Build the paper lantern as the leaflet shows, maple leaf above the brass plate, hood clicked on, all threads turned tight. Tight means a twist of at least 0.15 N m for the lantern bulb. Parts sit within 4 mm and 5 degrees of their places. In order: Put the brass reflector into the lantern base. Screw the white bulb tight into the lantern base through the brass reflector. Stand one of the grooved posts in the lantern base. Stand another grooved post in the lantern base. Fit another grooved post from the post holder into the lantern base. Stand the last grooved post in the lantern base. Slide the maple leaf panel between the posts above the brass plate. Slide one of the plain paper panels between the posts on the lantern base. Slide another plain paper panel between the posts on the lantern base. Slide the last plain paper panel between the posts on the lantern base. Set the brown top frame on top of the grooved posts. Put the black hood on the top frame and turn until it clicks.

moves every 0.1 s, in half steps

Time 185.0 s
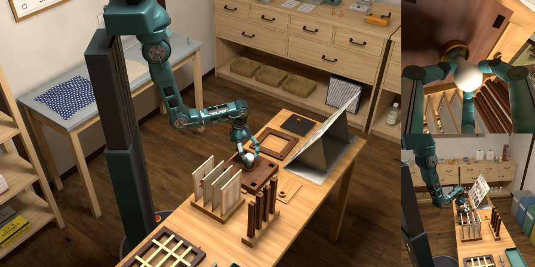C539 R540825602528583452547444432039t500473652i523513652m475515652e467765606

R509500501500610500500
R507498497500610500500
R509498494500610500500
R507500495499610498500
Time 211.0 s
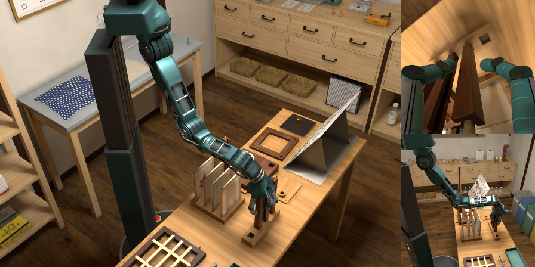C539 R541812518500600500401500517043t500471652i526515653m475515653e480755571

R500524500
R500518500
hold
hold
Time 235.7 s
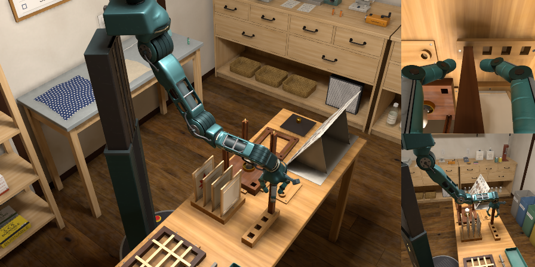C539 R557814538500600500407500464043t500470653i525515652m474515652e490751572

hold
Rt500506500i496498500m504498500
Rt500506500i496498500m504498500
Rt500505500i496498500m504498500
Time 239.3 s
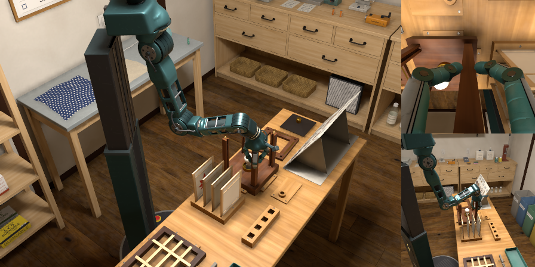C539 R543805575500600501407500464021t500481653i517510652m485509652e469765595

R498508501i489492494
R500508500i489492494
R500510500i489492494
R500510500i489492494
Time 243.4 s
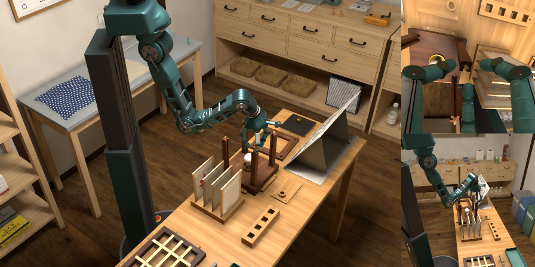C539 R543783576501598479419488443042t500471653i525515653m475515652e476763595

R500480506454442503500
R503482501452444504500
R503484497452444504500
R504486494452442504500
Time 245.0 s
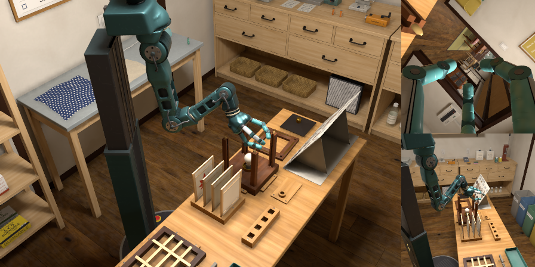C539 R549772567574544449549413497042t500471653i525515653m475515652e459767603

R508496486457446532500
R509498486457448532500
R509498486457448534500
R508498486457450534500
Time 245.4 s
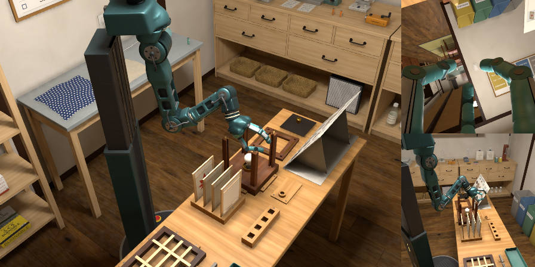C539 R551771565580549465560433544042t500471653i525515653m475515652e460767602

R508496486456450535500
R510496487456450535500
R510498487456450535500
R508500488456450537500
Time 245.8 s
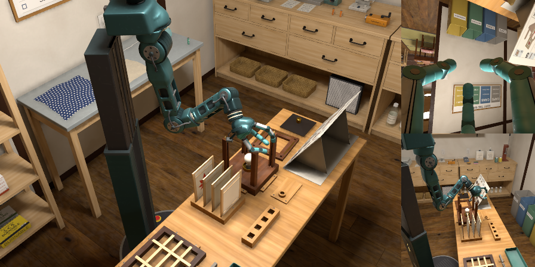C539 R553771562577560477548469582042t500471653i525515653m475515652e462766601

R508498488456452537500
R510496487456452535500
R510498487456452535500
R509498490456452535500
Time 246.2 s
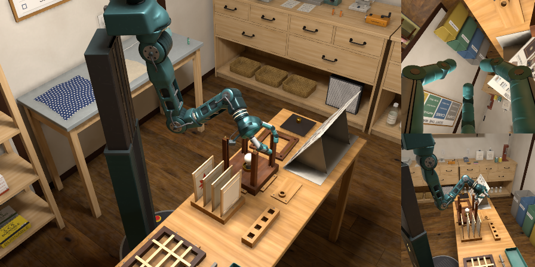C539 R554771559566573482518508598042t500471653i525515653m475515652e465766600

R510498492457454534500
R508498493462460530500
R506498493470468522500
R503498497478478515500
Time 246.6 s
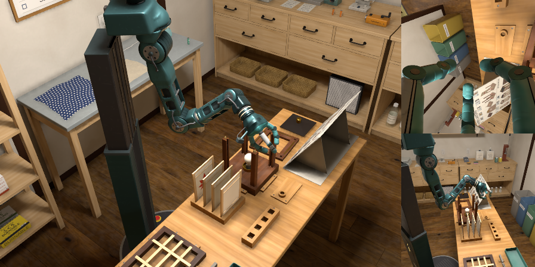C539 R556770557555581478484535592042t500471653i525515653m475515652e467765600

R502500499485486510500
R500500500491492506500
hold
hold
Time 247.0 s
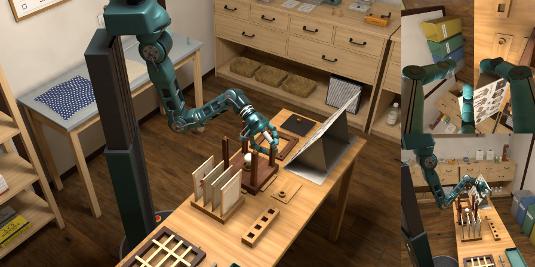C539 R556770557552582476476541588042t500471653i525515653m475515652e467765600

hold
B497500502
B488500508
B475500516
B462499524
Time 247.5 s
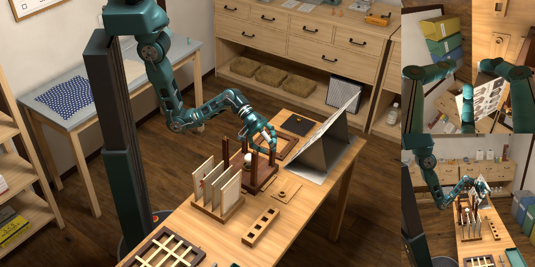C539 R553771560553582477474541588042t500471653i525515653m475515652e462765601

R488494502 B451499531
B443498535
B438498538
B437498539
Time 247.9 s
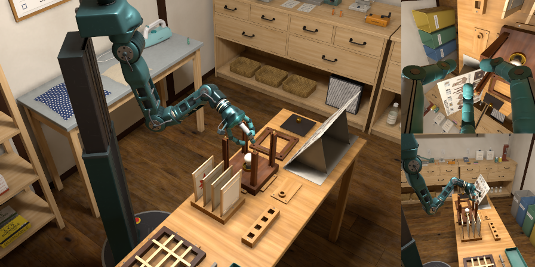C539 R532770573555582483466541584042t500471653i525515653m475515652e439765604

B437498539
B441498537
B448498533
B458499526
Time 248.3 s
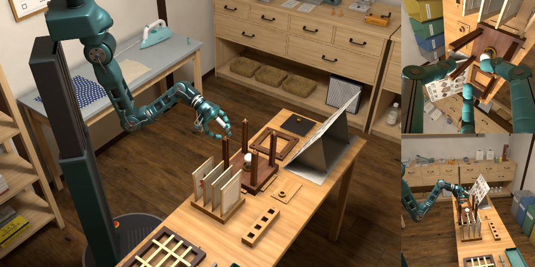C539 R510770584557582489456541580042t500471653i525515653m475515652e414765605

B468499518
R508504499 B481499511
hold
R510504501500500502500
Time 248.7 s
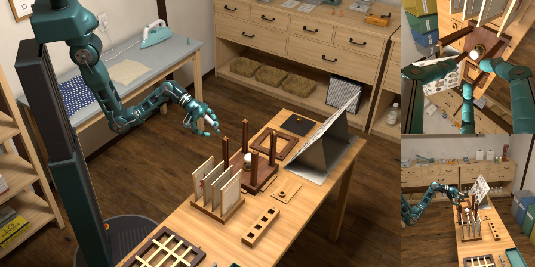C539 R501770587557581491453541578042t500471653i525515653m475515652e404765604

R508504501
hold
hold
hold
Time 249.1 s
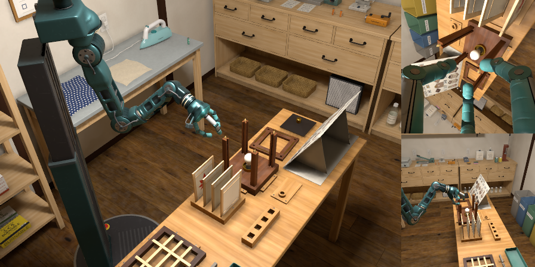C539 R502770587557582491453541578042t500471653i525515653m475515652e405765604

hold
hold
hold
R495512486497496514500t500506499i496497499m503498500
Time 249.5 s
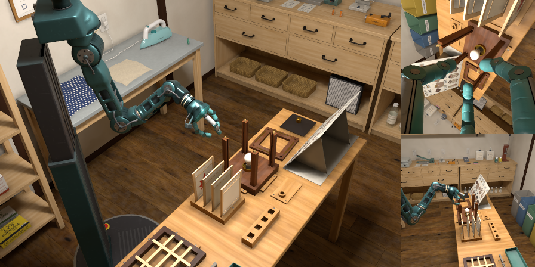C539 R502770587557582491453541578042t500471653i525515653m475515652e405765604

R483522470493494533500m504498500
R473532457491490547500t500506500i495497500
R471542449490486557500t500503500i496498500m504498500
R472548445490484563500i498499499m502499499
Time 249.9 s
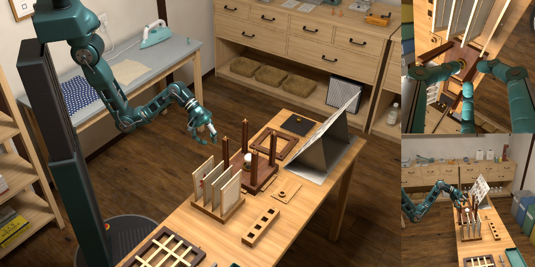C539 R496778579529595489437528572031t500477653i521512652m478513652e413763602

R473548449490484563500t500505498i494496497m507496497
R478544460492486555500t500501500i499500500m501500500
R485538473494488543500t500503499i497498499m503498499
R493530487496494524500t500505498i494497498m506497498
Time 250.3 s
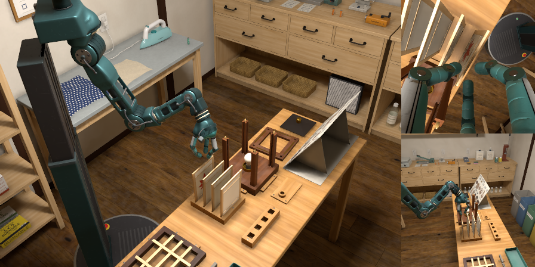C539 R491787570490598485423502564025t500480652i518510651m482511651e423759598

R496524496t500498500i501501501m499500501
Rt500497501
R500504502
hold
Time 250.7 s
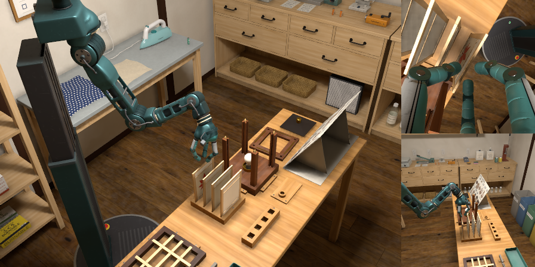C539 R490790569487598484423500563025t500479652i518510652m482510652e423759598

hold
hold
hold
R500500498
hold
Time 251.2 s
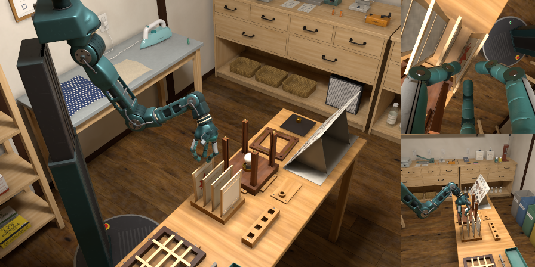C539 R490791569487598484423500563027t500478652i518511652m481511652e423759598

R500500498
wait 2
R496506502
R494514505
R492518505500498500500
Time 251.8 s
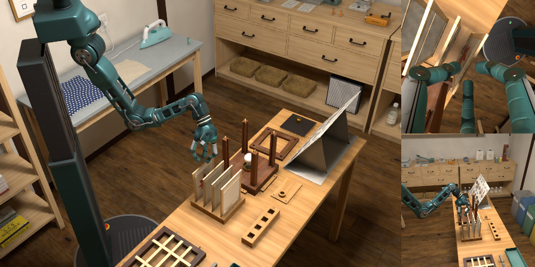C539 R490792569487598484423500563027t500478652i518511652m481511652e422760599

R492518505
R494520505
R496524502
R498526500
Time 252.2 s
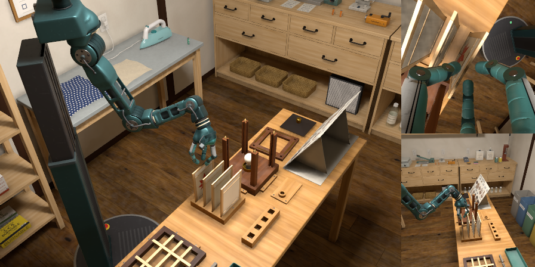C539 R488796570487598484422500563027t500478652i519511652m481511652e420761599

R498526500
R500522500
R500516500
R500508500
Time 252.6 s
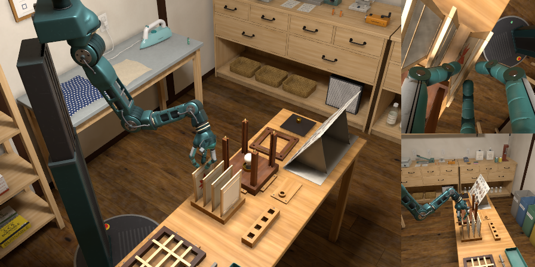C539 R488801570487598484422500563027t500478652i519511652m481511652e419761599

hold
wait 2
Rt500504500i496498500m504498500
hold
Rt500504500
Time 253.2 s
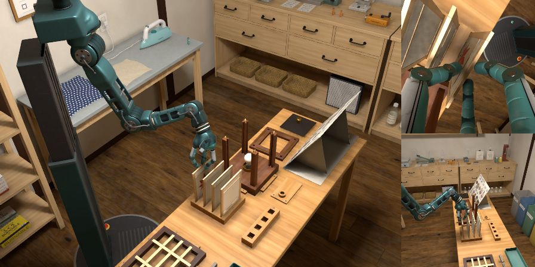C539 R488802570487598484422500563021t500481652i516509652m483510652e418761599

Rt500504500i496498500m504498500
Rt500504500i496498500m504498500
Rt500504500i496498500
Rt500504500i496498500m504498500
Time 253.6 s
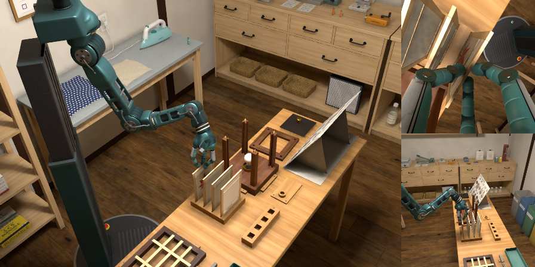C539 R488802570487598484422500563013t500485652i513507652m487508652e418761599

Rt500504500i496498500m504498500
Rt500499500i496497500m504498500
Ri495497500m499500500
Ri494497499
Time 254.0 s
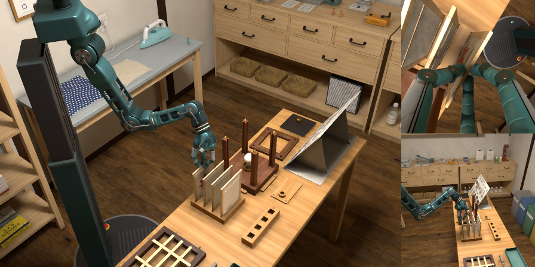C539 R488801570487598484422500563009t500486653i510506653m490506653e418761599

Rt500501499m501499499
Rt500506498i494497496m507496497
Rt500510496i490494493m512493494
Rt500512495i487492491m514492492
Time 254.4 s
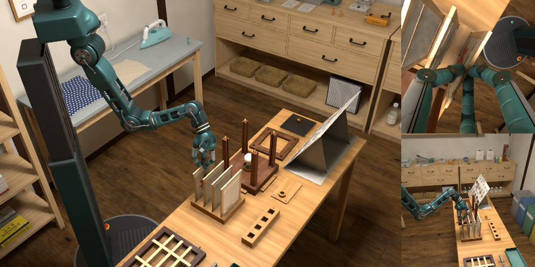C539 R488802570487598484422500563004t500486652i507504652m493504651e418761599

hold
R500490500t500511494
R500474500m510494494
R500462500
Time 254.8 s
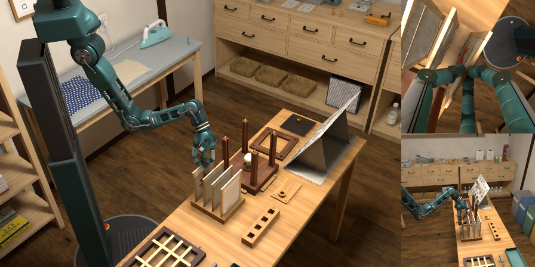C539 R488799570487598484422500563002t500487652i506504652m494504651e419761599

R500460500
R500466500
R500478500t500511495m511494493
R500488500
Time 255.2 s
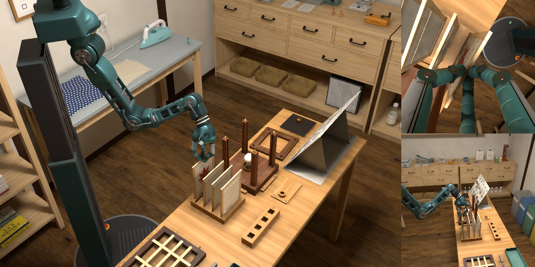C539 R488792570487598484422500563002t500487652i506504652m493504651e421760599

hold
hold
hold
R508478517503498506500
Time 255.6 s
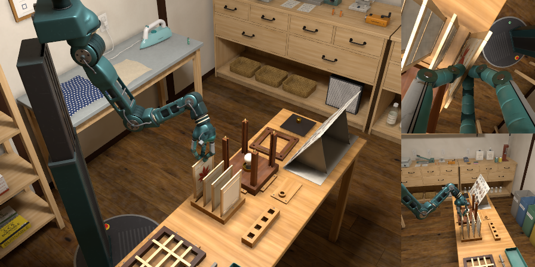C539 R488792570487598484422500563002t500486652i506504652m494504651e421760599

R516456537503494514500
R526436554504488520500
R533424565504488522500
R544414574504490520500
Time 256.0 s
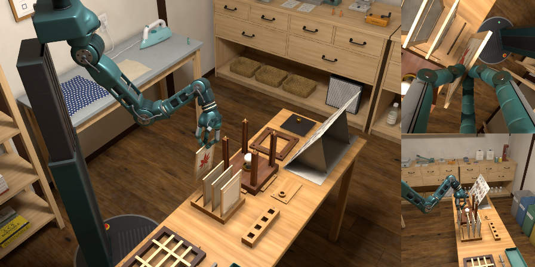C539 R493779580476596485419489557002t500486652i506504652m494504651e434754602

R552410577504492516500
R560410574503494512500
R564412572
R565412570502504500500
